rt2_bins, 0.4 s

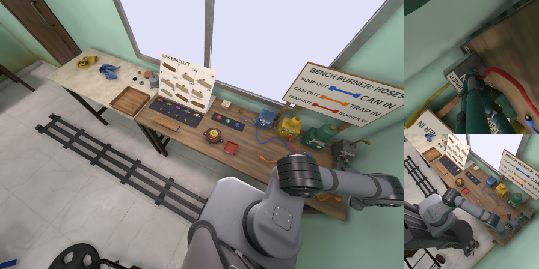R 627 -399 54, 91 -10 -39, -40 -16 -90, 17. Base. Head 28 62. Camera -6 200 869, 42 22 -88, 47 -88 0

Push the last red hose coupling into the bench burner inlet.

0 126 128 128 129 128 127 254 128 128 128 128 128
